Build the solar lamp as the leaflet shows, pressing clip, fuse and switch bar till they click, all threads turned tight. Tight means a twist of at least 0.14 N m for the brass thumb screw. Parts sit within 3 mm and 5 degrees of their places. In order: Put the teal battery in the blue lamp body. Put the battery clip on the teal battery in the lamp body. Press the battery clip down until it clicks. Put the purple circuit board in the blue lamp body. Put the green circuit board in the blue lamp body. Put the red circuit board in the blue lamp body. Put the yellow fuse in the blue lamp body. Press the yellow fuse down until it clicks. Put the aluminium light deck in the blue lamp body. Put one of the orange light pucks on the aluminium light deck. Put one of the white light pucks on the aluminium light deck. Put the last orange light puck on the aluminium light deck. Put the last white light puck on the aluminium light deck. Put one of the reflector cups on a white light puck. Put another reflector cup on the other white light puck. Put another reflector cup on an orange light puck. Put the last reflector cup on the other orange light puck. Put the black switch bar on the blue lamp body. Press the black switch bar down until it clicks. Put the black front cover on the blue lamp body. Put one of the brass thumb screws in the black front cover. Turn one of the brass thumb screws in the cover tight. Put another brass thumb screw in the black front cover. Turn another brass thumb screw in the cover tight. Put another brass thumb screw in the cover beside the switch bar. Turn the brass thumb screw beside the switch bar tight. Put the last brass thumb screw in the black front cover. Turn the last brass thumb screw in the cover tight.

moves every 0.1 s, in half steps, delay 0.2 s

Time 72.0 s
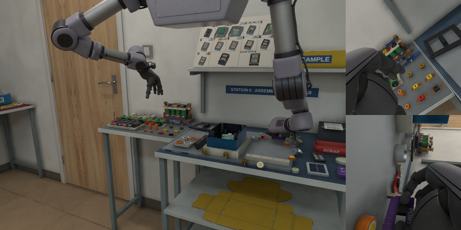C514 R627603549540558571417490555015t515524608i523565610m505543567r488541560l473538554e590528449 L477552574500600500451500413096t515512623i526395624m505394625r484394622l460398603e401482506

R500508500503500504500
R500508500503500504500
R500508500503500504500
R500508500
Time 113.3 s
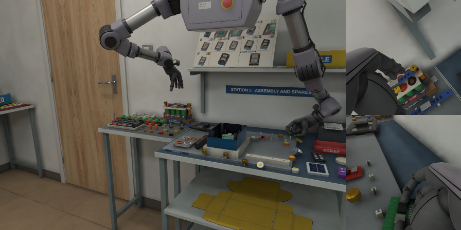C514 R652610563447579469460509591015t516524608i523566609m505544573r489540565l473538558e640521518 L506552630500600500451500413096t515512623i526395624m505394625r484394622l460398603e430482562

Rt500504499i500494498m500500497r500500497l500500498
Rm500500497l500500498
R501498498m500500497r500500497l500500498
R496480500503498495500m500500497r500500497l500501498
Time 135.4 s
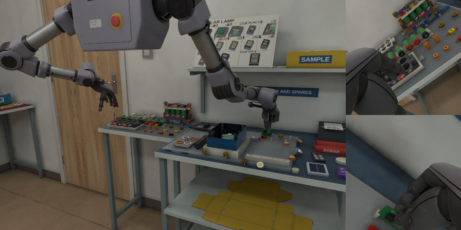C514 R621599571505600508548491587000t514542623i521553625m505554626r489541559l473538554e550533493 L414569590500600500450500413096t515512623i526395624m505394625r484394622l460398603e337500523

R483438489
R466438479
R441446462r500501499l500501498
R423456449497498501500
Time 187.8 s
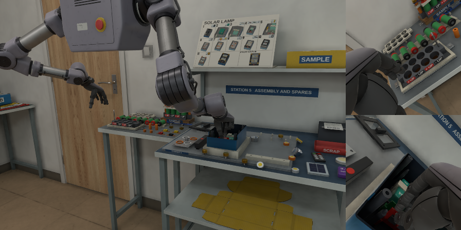C514 R554594524512599512540485591000t515542624i521554625m505554626r488543556l472540551e502524430 L396569611500600500451500413096t515512623i526395624m505394625r484394622l460398603e319500544

R504512497504500506500
R503510499504500506500
R503510499
R500512500
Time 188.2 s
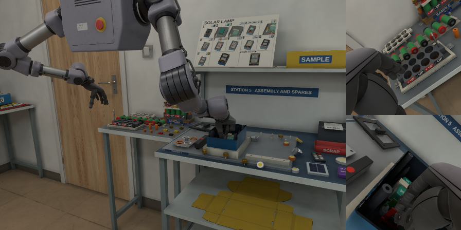C514 R554596524507599515540484590000t515542624i521554625m505554626r488543556l472540551e505523429 L396569611500600500451500413096t515512623i526395624m505394625r484394622l460398603e319500544

R500514500
R500510500t503521491m500484490
R500500500
R500500500
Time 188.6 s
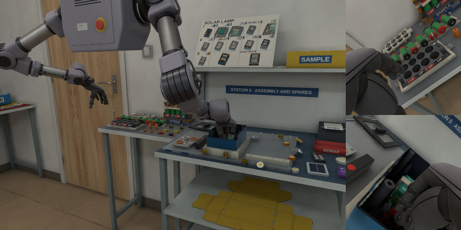C514 R554598524506599515540484590000t515542624i521554625m505554626r488543556l472540551e504524430 L396569611500600500451500413096t515512623i526395624m505394625r484394622l460398603e319500544

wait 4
Rt503520492
Rt501510497i500494498m500492496
Rt500499500i500501500m500501500
hold
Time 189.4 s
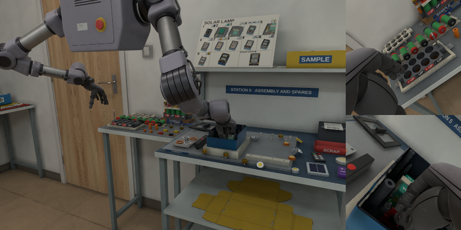C514 R554598524506599515540484590000t515542624i521554625m505554626r488543556l472540551e504524430 L396569611500600500451500413096t515512623i526395624m505394625r484394622l460398603e319500544

hold
Rt500499500i500501500m500501500
Rt500498500m500502500
Rt500497500i500503500m500503500
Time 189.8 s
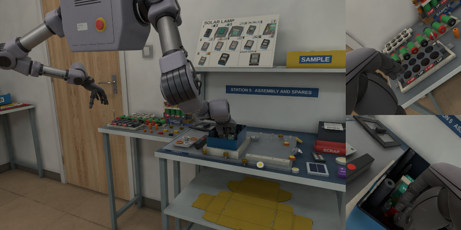C514 R554598524506599515540484590000t515541624i521556625m505555626r488543556l472540551e504524430 L396569611500600500451500413096t515512623i526395624m505394625r484394622l460398603e319500544

Rt500497500
Rt500497500i500501500
Ri500499500
hold
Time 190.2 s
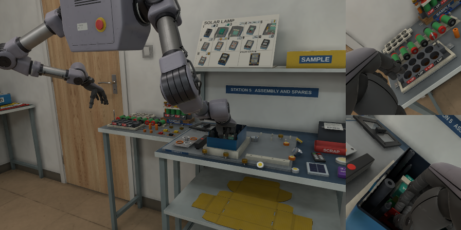C514 R554598524506599515540484590005t515538624i521559625m505558626r488543556l472540551e504524430 L396569611500600500451500413096t515512623i526395624m505394625r484394622l460398603e319500544

Rt500501500
Rt500500501r500498504l500498503
Rt500499500i500501500r500499505l501497505
Rr500499505l501498506
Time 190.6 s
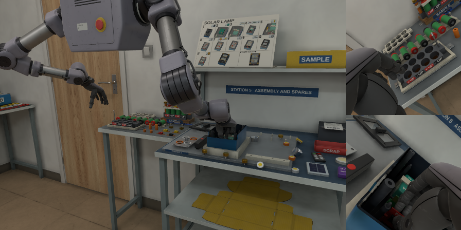C514 R554598524506599515540484590006t515537624i521557625m505558626r488543556l472540551e504524430 L396569611500600500451500413096t515512623i526395624m505394625r484394622l460398603e319500544

Rt500499500r500499506l500499505
R500484500r500499505l500500504
R500458500r500499504
R504440500t500496500i500504500m500504500r500500502
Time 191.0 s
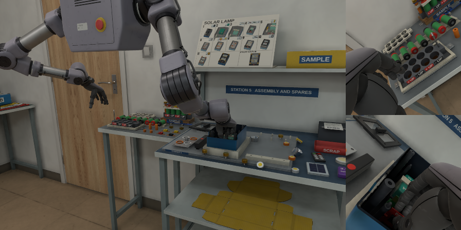C514 R554598524506599515541484590007t515536624i521558625m505558626r489540563l473537557e504524430 L396569611500600500451500413096t515512623i526395624m505394625r484394622l460398603e319500544

R509436504498496499500t500493500i501507500m500507500
R529446519497488501500t500490500i501510500m500510500r500500501
R556462536495476502500t500488500i501511500m500511500
R576472548493466501500t500488500i501511500m500512500
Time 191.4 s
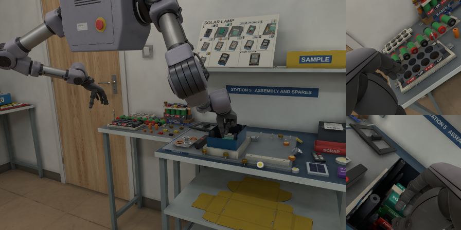C514 R555587525506599514539485591016t515531624i522563625m505563626r489540565l473538559e516515425 L396569611500600500451500413096t515512623i526395624m505394625r484394622l460398603e319500544

R581476553491464500500t500489500i501511500m500511500
R581480553490464502500
R579484552492466503500
R581490553493464501500i500501500
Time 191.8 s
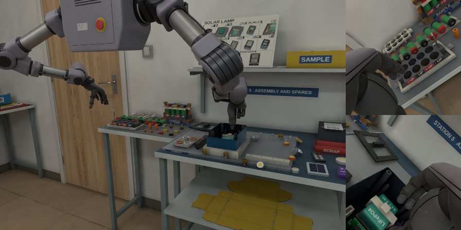C514 R570581534503599510517490598044t515518624i523576625m505576626r489540566l473538559e541510435 L396569611500600500451500413096t515512623i526395624m505394625r484394622l460398603e319500544

R579500552493464501500
R572524549493466501500
R561552543494472499500
R553574537495474497500
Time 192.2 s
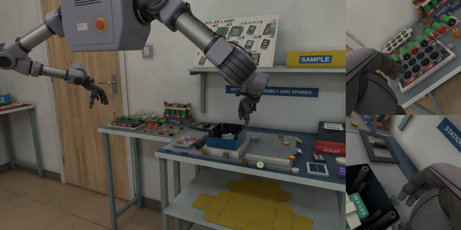C514 R587580544499600504492496600048t515515624i523579625m505579626r489540566l473538559e548519455 L396569611500600500451500413096t515512623i526395624m505394625r484394622l460398603e319500543

R551584536495476497500
R538564527495482497500
R516530512
hold
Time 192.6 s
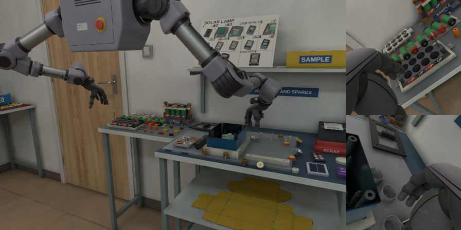C514 R598595552499600501474499597048t515515624i523579625m505579626r489540566l473538559e548528481 L396569611500600500451500413096t515512623i526395624m505394625r484394622l460398603e319500543

R500504496
R500502500501500498500
R502500501
hold
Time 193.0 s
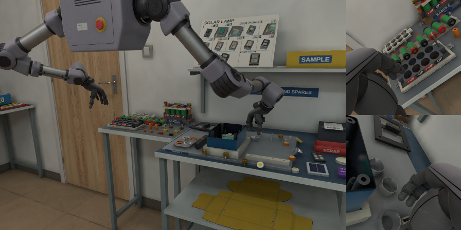C514 R599597553500600500472500596048t515515624i523579625m505579626r489540566l473538559e547528482 L396569611500600500451500413096t515512623i526395624m505394625r484394622l460398603e319500544

hold
R500500500
R500506500
R500524500
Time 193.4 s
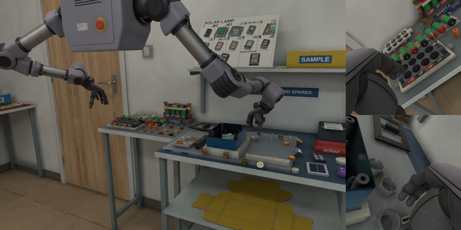C514 R599597553500600500472500596048t515515624i523579625m505579626r489540566l473538559e547528482 L396569611500600500451500413096t515512623i526395624m505394625r484394622l460398603e319500544

R499542502499500502500
R498542504
R499532502
R500516500
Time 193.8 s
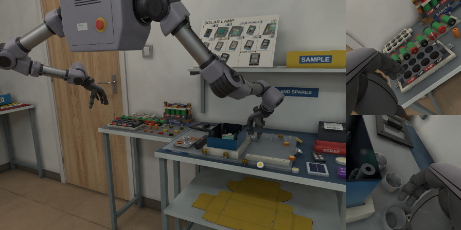C514 R599604553499600500472500596048t515515624i523579625m505579626r489540566l473538559e547529487 L396569611500600500451500413096t515512623i526395624m505394625r484394622l460398603e319500544

hold
hold
Rt500503500i500498500m500497500
Rt500506500i500495500m500494500
hold
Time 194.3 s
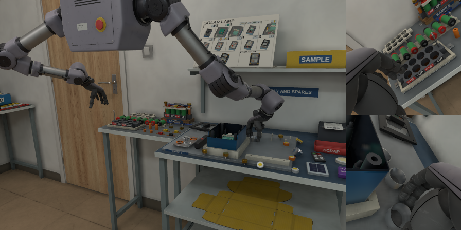C514 R599606553500600500472500596048t515515624i523579625m505579626r489540566l473538559e546529488 L396569611500600500451500413096t515512623i526395624m505394625r484394622l460398603e319500544

Rt500505500i500495500m500494500
Rt500504500i500495500m500494500
Rt500504500i500495500m500494500
Rt500504500i500495500m500494500
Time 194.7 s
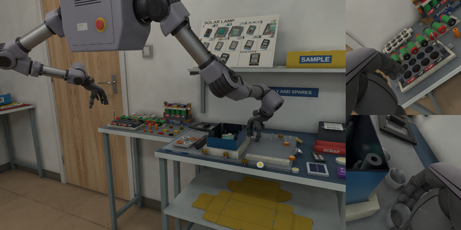C514 R599606553500600500472500596036t515521625i523573625m505572626r489540566l473538559e546529488 L396569611500600500451500413096t515512623i526395624m505394625r484394622l460398603e319500544

Rt500500499i500495500m500499499
Rt500501500i500499500m500498499
Rt500507499i500499500m500497499r500500499
Rt501511498i500498499m500495499r500500497l500500498
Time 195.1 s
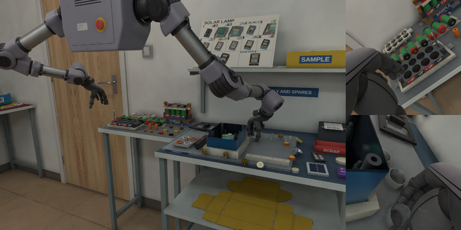C514 R599606553500600500472500596031t515522625i522568626m505568626r489540566l473538559e546529488 L396569611500600500451500413096t515512623i526395624m505394625r484394622l460398603e319500544

Rt501509498i500498499m500496499
Ri500497499m500495498r500500497l500500497
Rr500500497
Rt500507499l500500498
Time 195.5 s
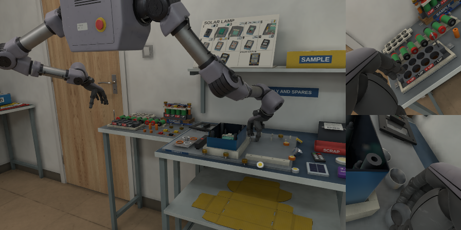C514 R599606553500600500472500596029t515524624i522569625m505568626r489540563l473538557e546529488 L396569611500600500451500413096t515512623i526395624m505394625r484394622l460398603e319500544

Rm500495499r500500497l500500498
Rt500508499r500501498
R502496496r500501498l500501498
R501480480i500496499r500501498
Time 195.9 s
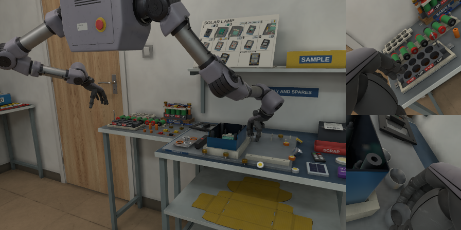C514 R599606553500600500472500596030t515523624i522569625m505567626r489540560l473538555e546529488 L396569611500600500451500413096t515512623i526395624m505394625r484394622l460398603e319500544

R500466460r500501498
R500472431t501509498l500501499
R499490411r500501499l500501499
R499508402502500501500t501510498m500494498r500501499l500501498
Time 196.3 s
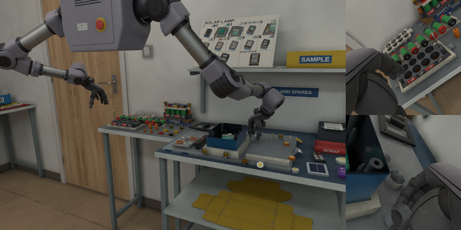C514 R599601548500600500472500596029t515523625i522568625m505567626r488542558l473538553e548528477 L396569611500600500451500413096t515512623i526395624m505394625r484394622l460398603e319499544

R498520412
R500516449l500501499
Rr500500499
hold
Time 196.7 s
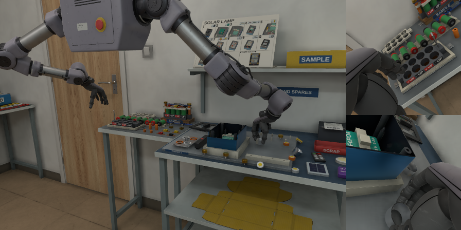C514 R599603529500600500472500596029t515524624i522568625m505567626r488543557l472540551e549522463 L396569611500600500451500413096t515512623i526395624m505394625r484394622l460398603e319499544

R500500500
hold
R501504498
R500508500501500498500
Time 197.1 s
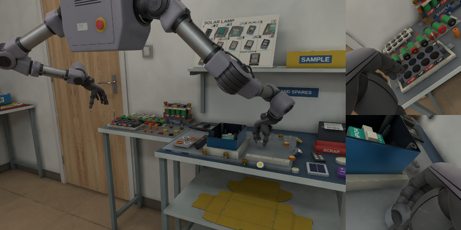C514 R599603529500600500472499596029t515524624i522568625m505567626r488543556l472540551e549522463 L396569611500600500451500413096t515512623i526395624m505394625r484394622l460398603e319500544

R500510500
R500510500
R502510501
R500510500
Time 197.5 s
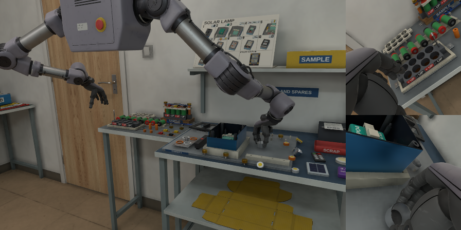C514 R599605529500600501472499596029t515524624i522568625m505567626r488543556l472540551e549523464 L396569611500600500451500413096t515512623i526395624m505394625r484394622l460398603e319500544

hold
R500500500
hold
hold
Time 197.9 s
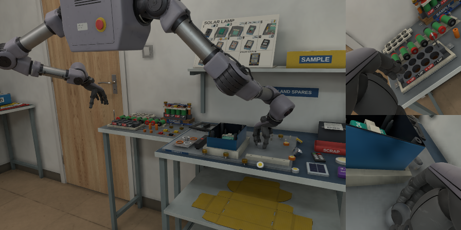C514 R599606529500600501472499596029t515524624i522568625m505567626r488543556l472540551e548523465 L396569611500600500451500413096t515512623i526395624m505394625r484394622l460398603e319500544

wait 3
Rt500508498m500495498
Rt500503500i500499500m500498500
Rt500499500i500501500m500501500
hold
Ri500501500m500501500
Rt500499500i500501500m500501500
Rt500498500i500503500m500503500
Rt500495500i500505500m500507500r500499502l500499502
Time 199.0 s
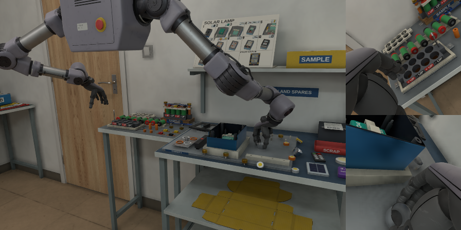C514 R599606529500600501472499596032t515522625i523570625m505569626r488543556l472540551e548523465 L396569611500600500451500413096t515512623i526395624m505394625r484394622l460398603e319500544

Rt500496500r500499505l500499504
Rt500498500m500504499r500498507l500499504
Rr500498506l500499505
Rr500499505l500499504
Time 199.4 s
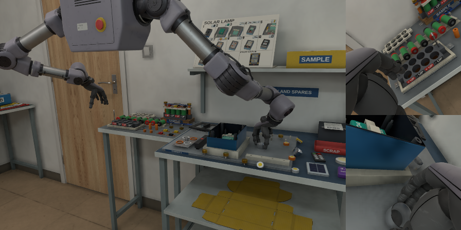C514 R599606529500600501472499596042t515518625i523575625m505575626r488541560l473539555e548523465 L396569611500600500451500413096t515512623i526395624m505394625r484394622l460398603e319500544

Rl500499503
Rr500500502l500499502
hold
R500498500r500500501
R500476500
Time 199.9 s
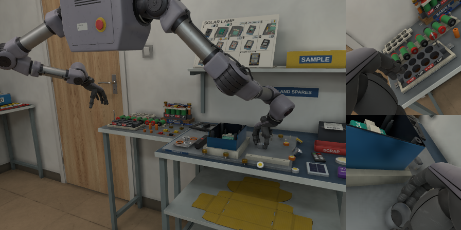C514 R599606529500600501472499596042t515518625i523575625m505575625r489540565l473538559e548523465 L396569611500600500451500413096t515512623i526395624m505394625r484394622l460398603e319500544

R501450498
R501454498
hold
R497498501
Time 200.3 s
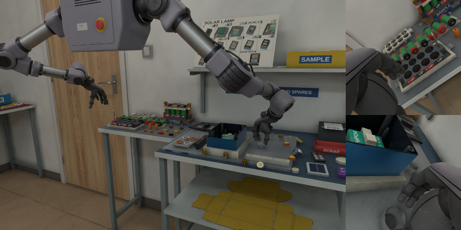C514 R600599529501600501472500596042t515518625i523575625m505575625r489540566l473538559e550520460 L396569611500600500451500413096t515512623i526395624m505394625r484394622l460398603e319500544

hold
hold
Rt500498500i500503501m500497499
Rt500490501i501512502m500485491
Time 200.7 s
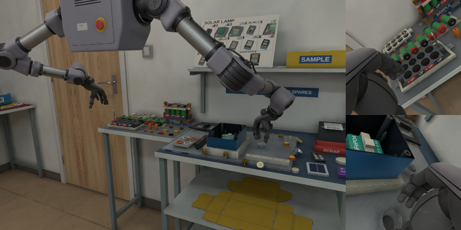C514 R599598529500600501472499596042t515518625i523575625m505575625r489540566l473538559e550519460 L396569611500600500451500413096t515512623i526395624m505394625r484394622l460398603e319500544

Rt500479501i502522501m500472474
Rt500474499i502525499m500474462
Rt501479497i502518497m500484464
Rt500488497i501509498m500494475
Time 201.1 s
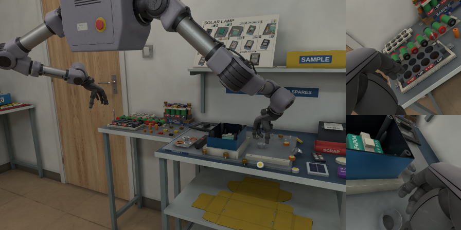C514 R599598529500600501472499596058t515499626i525596627m505549601r489540566l473538559e550519460 L396569611500600500451500413096t515512623i526395624m505394625r484394622l460398603e319500544

Rm500499489
Rm500499494
hold
hold
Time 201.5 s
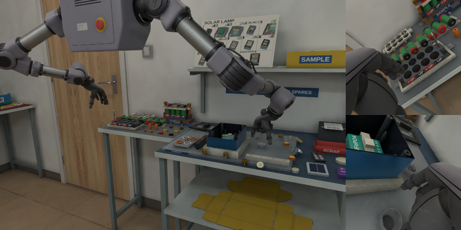C514 R599598529500600501472499596072t515487623i526604625m505544576r489540566l473538559e550519460 L396569611500600500451500413096t515512623i526395624m505394625r484394622l460398603e319500544

R500494500t500506501i500499500m500500499
R500490500t500510502i499496501
Rt500512501i499493501
Rt500512500i499490501
Rt500511495i499489500
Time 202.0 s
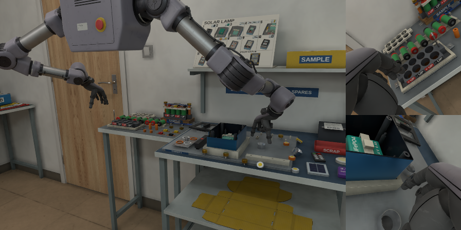C514 R599597529500600501472499596063t515494624i526602625m505543574r489540566l473538559e551518459 L396569611500600500451500413096t515512623i526395624m505394625r484394622l460398603e319500544

Rt500511490i499489496
Rt500511486i499490492
Rt500510488i499491488
Ri499491487
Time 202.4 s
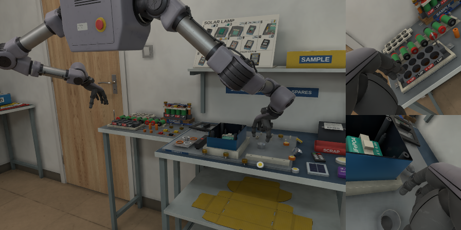C514 R599597529500600501472499596041t515510618i524587624m505543574r489540566l473538559e551519459 L396569611500600500451500413096t515512623i526395624m505394625r484394622l460398603e319500544

Ri499491491 B501499500
Rt500503499i500496496 B506493500
Ri500497499 B514483500
Rt500504499i500498499 B524471499
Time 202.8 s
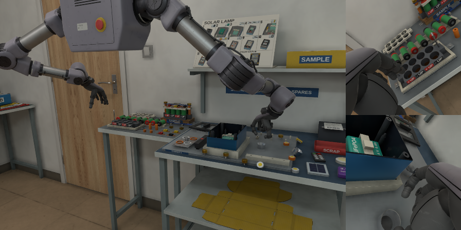C514 R599597529500600501472499596027t515518609i523575610m505543574r489540566l473538559e552519459 L396569611500600500451500413096t515512623i526395624m505394625r484394622l460398603e321500544

Rt500501500i500498500 B533461499
B538455499
B540453499
B539453499
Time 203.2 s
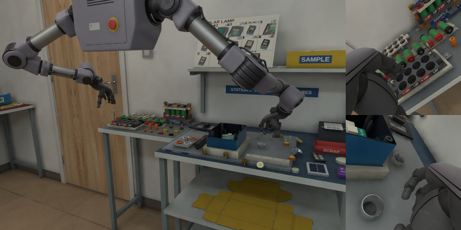C514 R616597531501600501473499596023t515521608i523573609m505543574r489540566l473538559e570518462 L412569614500600500450500413096t515512623i526395624m505394625r484394622l460398603e339500547

B536456499
B530464499
B521475499
B511487500
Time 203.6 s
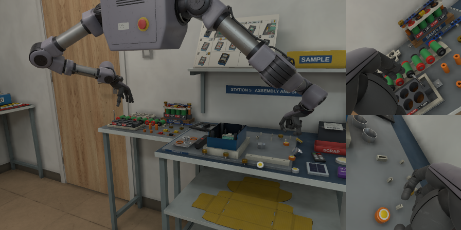C514 R641597535501600501473499596023t515520608i523573610m505543574r489540566l473538559e593519466 L437569619500600500450500413096t515512623i526395624m505394625r484394622l460398603e362500552

hold
hold
hold
hold
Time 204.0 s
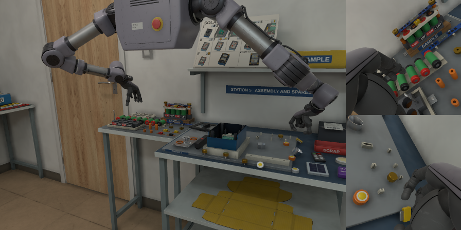C514 R647597536500600501473499596023t515520608i523573610m505543574r489540566l473538559e597519467 L443569620500600500450500413096t515512623i526395624m505394625r484394622l460398603e366500553

hold
hold
R500500500500502500500
R505504507502512505500
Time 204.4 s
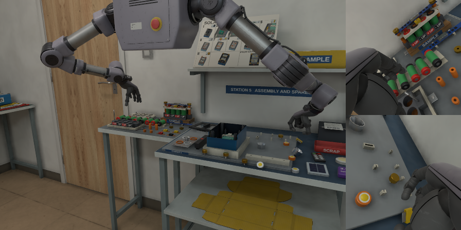C514 R646597536500600501473499596023t515520608i523573610m505543574r489540566l473538559e597519467 L443569620500600500450500413096t515512623i526395624m505394625r484394622l460398603e366500553

R511508514504524511500
R513510520505530513500
R515510519505532513500
R514510518506532514500
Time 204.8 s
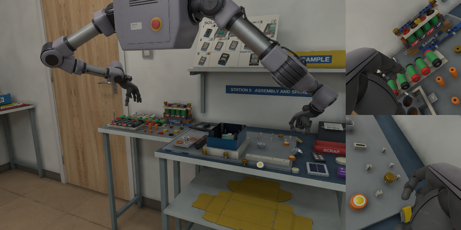C514 R648599539494600503486496599023t515520608i523573610m505543574r489540566l473538559e597520469 L443569620500600500450500413096t515512623i526395624m505394625r484394622l460398603e366500553

R514510518506530514500
R514510518507530512500
R514510518507530512500
R512512517508532511500
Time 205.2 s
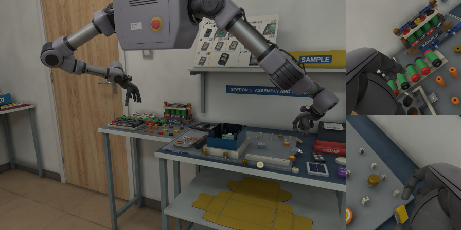C514 R650601543486599510509492599023t515520608i523573610m505543574r489540566l473538559e597522473 L443569620500600500450500413096t515512623i526395624m505394625r484394622l460398603e366500553

R513512515508532511500
R513512515508530511500
R511510514508528511500
R505506512505518507500
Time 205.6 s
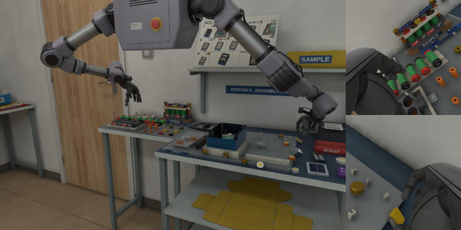C514 R653603546481596519532488594023t515520608i523573610m505543574r489540566l473538559e595524475 L443569620500600500450500413096t515512623i526395624m505394625r484394622l460398603e366500553

R503502504
hold
hold
R502516501
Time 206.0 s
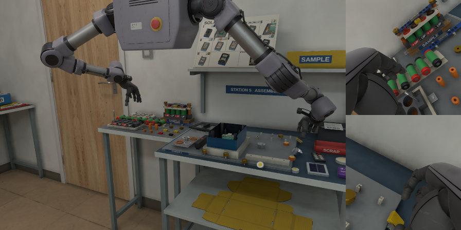C514 R653604548479595523539487591023t515520608i523573610m505543574r489540566l473538559e595525476 L443569620500600500450500413096t515512623i526395624m505394625r484394622l460398603e366500553

R503532499
R500536500
R500528500500500500500
R500524500
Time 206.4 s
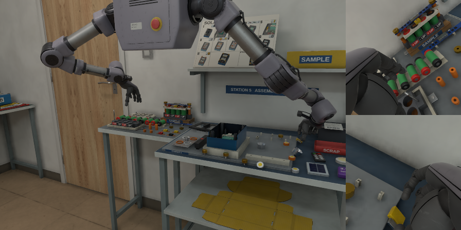C514 R654608548479595523539487591023t515520608i523573610m505543574r489540566l473538559e595526480 L443569620500600500450500413096t515512623i526395624m505394625r484394622l460398603e366500553

R500520500
R500512500
hold
hold
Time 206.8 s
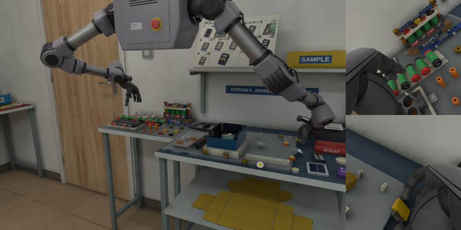C514 R654613548479595523539487591023t515520608i523573610m505543574r489540566l473538559e595527485 L443569620500600500450500413096t515512623i526395624m505394625r484394622l460398603e366500553

Rt500501500i500498500
Rt500504500i499495500
Rt500504500
Rt500504500i499495500
Ri499495500
